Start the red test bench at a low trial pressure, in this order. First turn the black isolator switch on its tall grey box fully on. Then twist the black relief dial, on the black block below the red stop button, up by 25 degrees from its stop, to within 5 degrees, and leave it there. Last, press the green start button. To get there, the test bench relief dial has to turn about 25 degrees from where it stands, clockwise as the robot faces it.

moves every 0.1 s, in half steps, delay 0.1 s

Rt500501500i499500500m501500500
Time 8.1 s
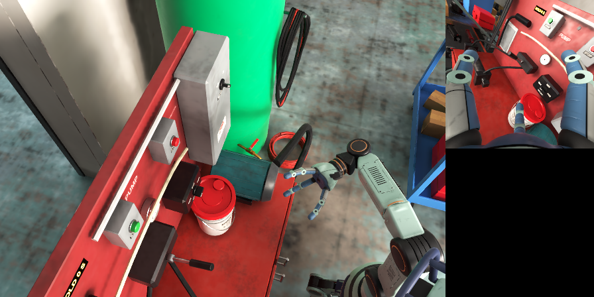C558 R548769377415512449449502586142t500418647i571541647m429541647e618748324

R494496511504502501500t500512500i490494500m510494500
R488490528508508503500
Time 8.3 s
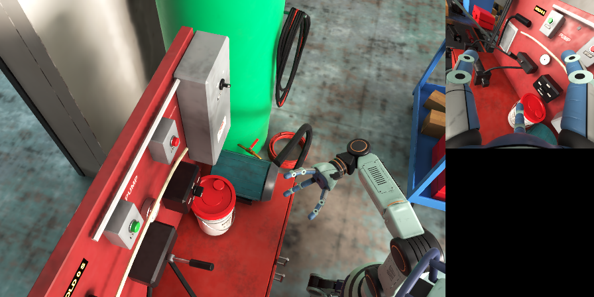C558 R548769377415512449449501586142t500419647i570540647m430540647e618748324

R478484552513514505500t500510499i491495499m509495499
R469478572521520505500t500507499i491495499m509495499
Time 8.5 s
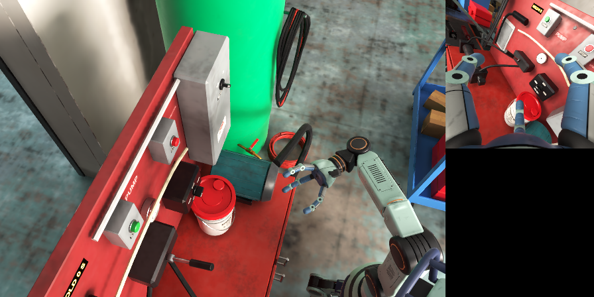C558 R545767383412513454454496588123t500430647i560535647m440535647e618748327

R463474582523522506500t500506500i490495500m510495500
R462472586525524509500t500505500i490494500m510494500
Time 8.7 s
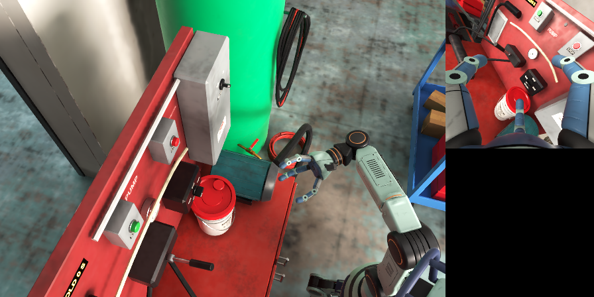C558 R541765392409515462460487591111t500435646i554532646m446532646e617749330

R463472587525526509500t500506500i489494500m511494500
R464474585523526508500t500507500i490494500m510494500
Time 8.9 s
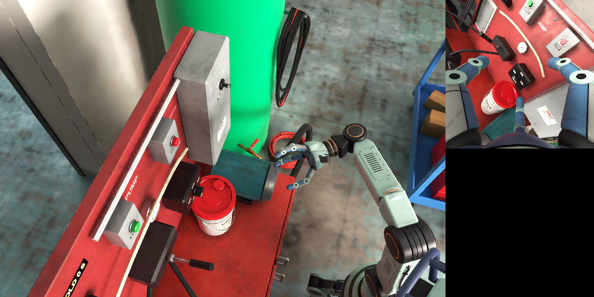C558 R538762400406516470467479592103t500437647i550529647m450529647e616749333

R463472587525524509500t500508500i490494500m510494500
R463472587525524509500t500509500i490494500m510494500
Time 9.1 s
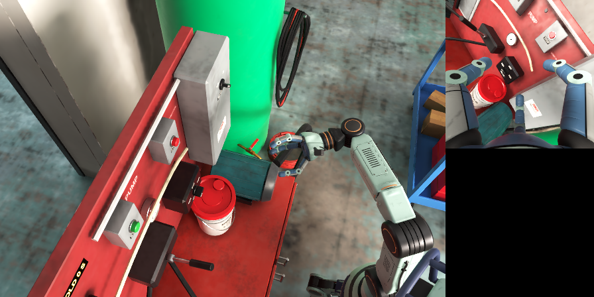C558 R533759412403515482477468592087t500443647i542525647m458525647e615750339

R463472587525526509500t500509500i490494500m510494500
R464472585525526507500t500509500i490494500m510494500
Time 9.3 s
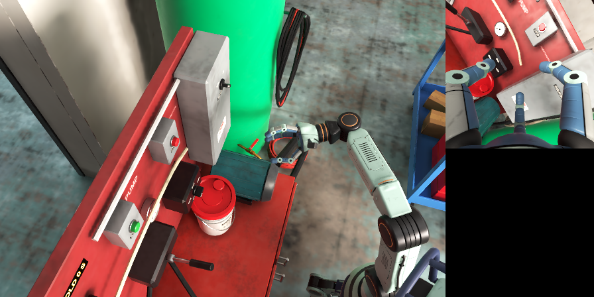C558 R530757419402515489484461591077t500447646i538522647m462522647e614750341

R464472585525526507500t500511500i490494500m510494500
R463470589525526509500t500512500i496497500m504497500
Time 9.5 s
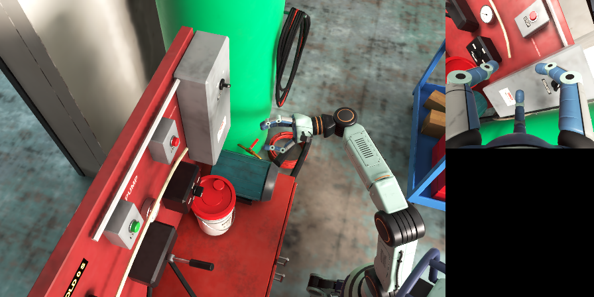C558 R526754429401513499493453588064t500453647i532518647m468518647e613751345

R463472587525526509500t500512500i496498500m504498500
R463472587525526509500t500508500i499500500m501500500
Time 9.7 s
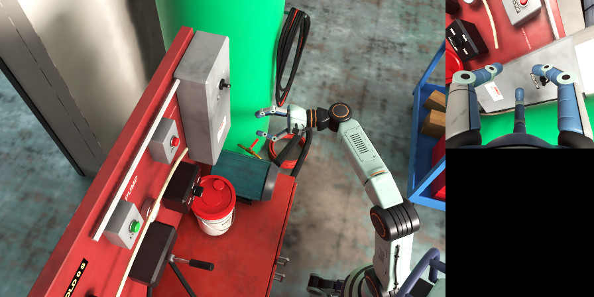C558 R522750439401510509502445583054t500461647i528516647m471516647e612752349

R465474581523524508500t500505499i489494497m511494497
R467476575521522507500t500504500i499499500m502499500
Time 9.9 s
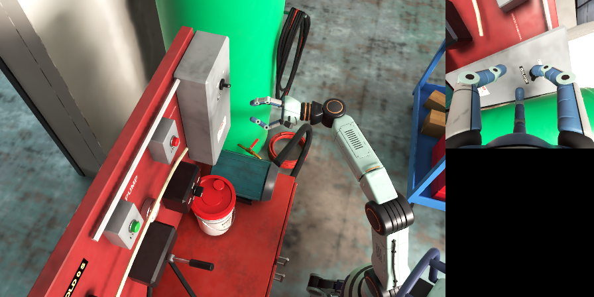C558 R518747448402507518510438577048t500466647i527516647m473516647e610754354

R475482559517518506500t500507498i492495497m508495497
R481486542513516505500t500514496i486492494m514492494
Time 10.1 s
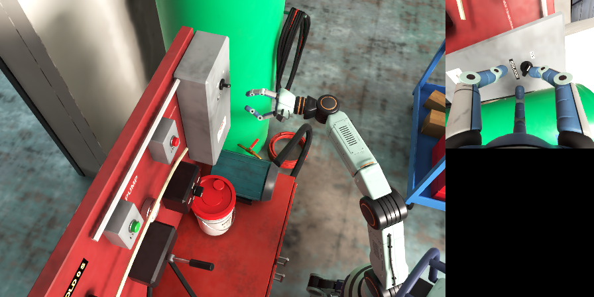C558 R514745456403503525516432572040t500469646i523513646m477513646e608757359

R489490526507510505500t500500501i503502501m496502501
R497496509503504503500
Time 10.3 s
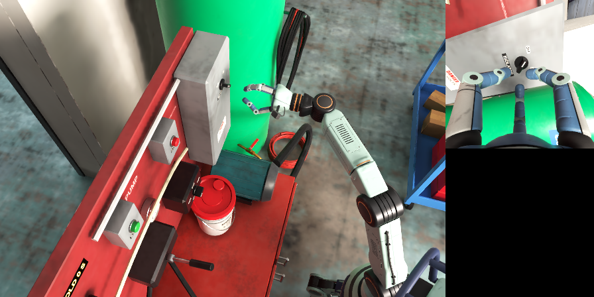C558 R513744460405501530521430568023t500477644i515509642m485509642e606758362

hold
hold
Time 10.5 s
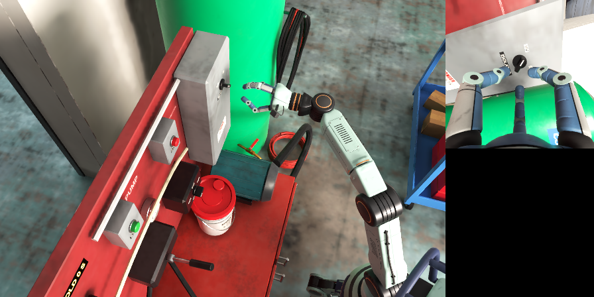C558 R513744461405500531522429567041t500471647i524514646m475514646e606758362

R496500501
R482500511
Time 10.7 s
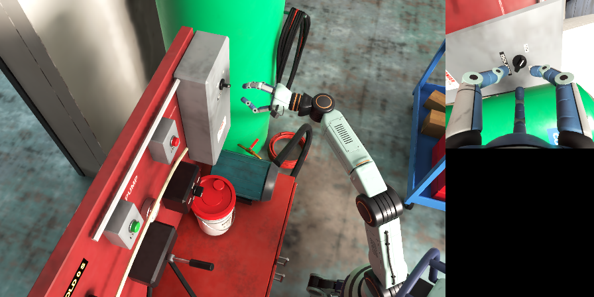C558 R513743461405500531522429567043t500470647i525515646m474515646e606758362

R465500522
R450502527
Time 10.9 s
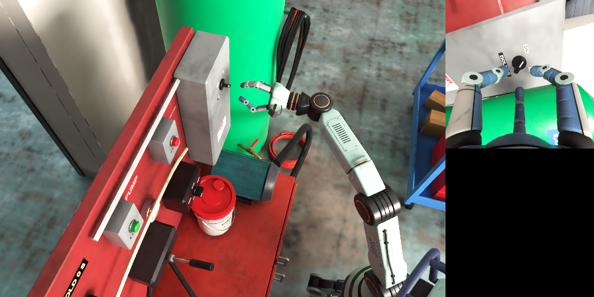C558 R510743463405500531522429567043t500470647i525515646m474515646e605759364

R447502524t500505500i496498500m504498500
R454500518
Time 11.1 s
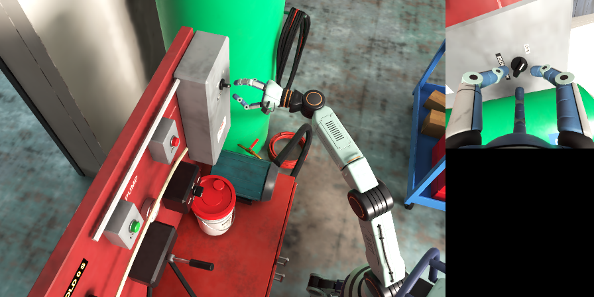C558 R503744466405500531522429567042t500471647i525514646m475515646e600765371

R464500511t500510500i492495500m509495500
R477498507t500512500i490494500m510494500
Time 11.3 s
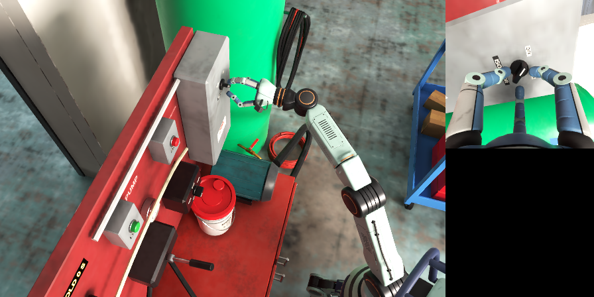C558 R498744468405500531522429567033t500476647i521512646m478513647e598768374

R488500504t500506500i491495500m509495500
R495500502t500505500i495497500m505497500
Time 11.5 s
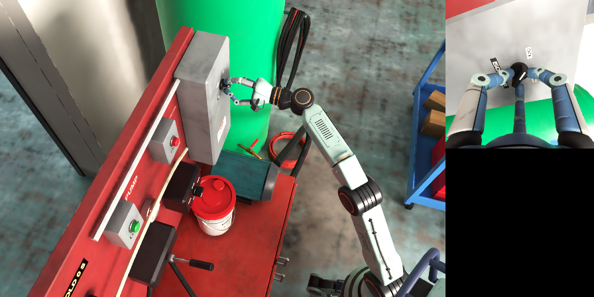C558 R497743468405500531522429567022t500483647i517510647m483510647e597769375

Rt500502499i498498499m502499499
Rt500506497i495496496m505496496
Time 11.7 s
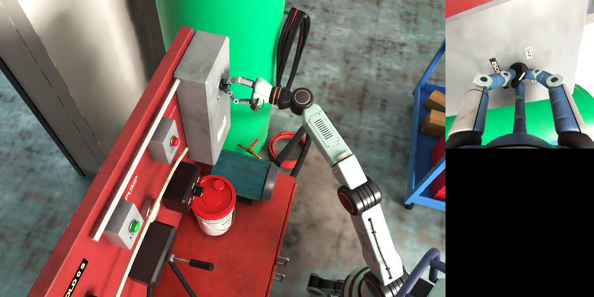C558 R497744468405500531522429567017t500484647i514509647m486509647e597769376

R498500499t500507496i493495495m507495495
R498500499496500501500t500507497i491494495m508494495
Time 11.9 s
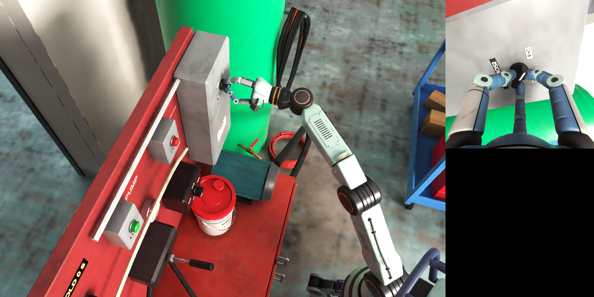C558 R497744468405500531522429567015t500485646i513509646m487509646e597769376

R501500498481500506500t500510495i489491493m511492493
R500500500462500512500t500512494i488490493m512490493
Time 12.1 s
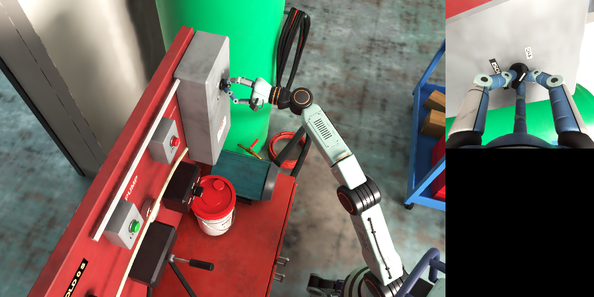C558 R497744468405500531524434571011t500486646i510508644m490509644e597769376

R500502500438500519500t500512494i491491494m510489493
R503502499419498527500t500513494i493492495m507489495
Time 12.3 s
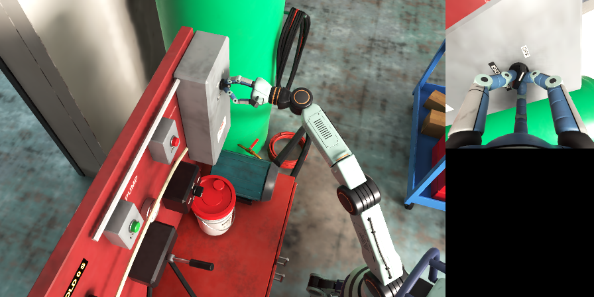C558 R497744469405500531526446580008t500486646i508507643m493509643e597770376

R501502498409498530500t500512494i495493496m504489496
R500502500404500532500t500511495m502489497
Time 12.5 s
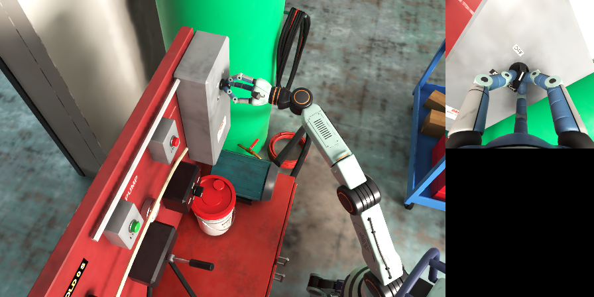C558 R497744469405500531530478593008t500486646i508507643m493509643e597770376

R500502500404500532500i497493497m501489497
R500504500405500530500t500511495i498494498m501490497
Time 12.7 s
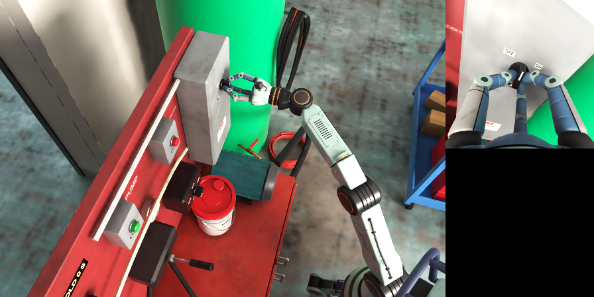C558 R497745468405500531531516594008t500486646i508507643m492508644e597769376

R500504500412500529500t500510495i499494499m500490498
R500502500424500524500i500495499m499491498
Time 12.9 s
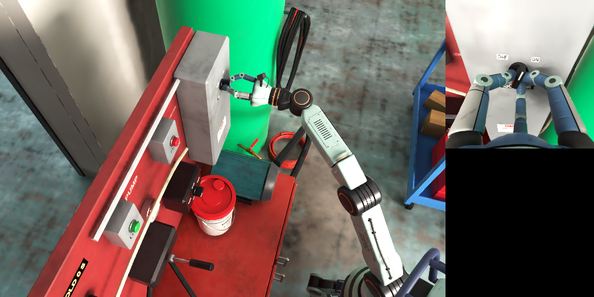C558 R497745468405500531527551582008t500485646i508507644m492508644e597769375

R500502500443500518500t500510495i501496499m498491498
R501502503459500513500i502496500m498492499
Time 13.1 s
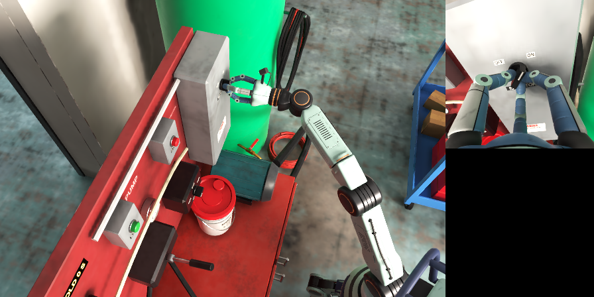C558 R496745468405500531521573565008t500485646i508506644m491507644e597769375

R501502503478500507500t500510495i503496500m498493499
R501500503493500502500m498492499
